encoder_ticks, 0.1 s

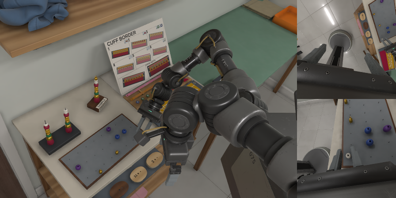R joints 34 92 -75 115 -14 12 -125, 384 -433 53, 44 56 -70, 79 -62 0, 25. L joints 156 -7 -116 95 -41 61 -154, 383 -56 446, 0 0 -100, 0 -100 0, 110. Torso joints 754. Base. Camera 536 291 1060, -15 -67 -73, -99 9 12
2431,3096,1193,3356,1891,2185,627,25,3818,1963,729,3133,1583,2739,293,110,754,0,0,2048

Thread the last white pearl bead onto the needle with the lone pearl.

2418,3077,1182,3334,1908,2185,613,25,3818,1962,729,3132,1583,2739,293,110,753,0,0,2048
